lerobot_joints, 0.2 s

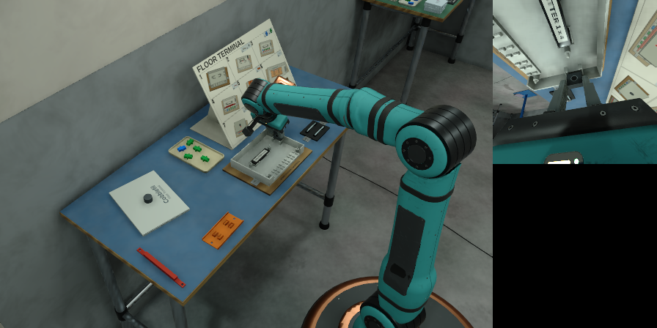R joints 17 1 112 -30 63 90, 610 -269 61, -3 -46 -89, 100 -6 0, 29. Camera 47 754 1010, 40 -61 -69, -83 -55 0
{"j1.pos": 16.7, "j2.pos": 0.8, "j3.pos": 112.2, "j4.pos": -30.2, "j5.pos": 63.4, "j6.pos": 89.7, "grip.pos": 26}

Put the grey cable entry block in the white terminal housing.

{"j1.pos": 16.6, "j2.pos": 1.3, "j3.pos": 113.2, "j4.pos": -30.6, "j5.pos": 62.2, "j6.pos": 90.5, "grip.pos": 19}
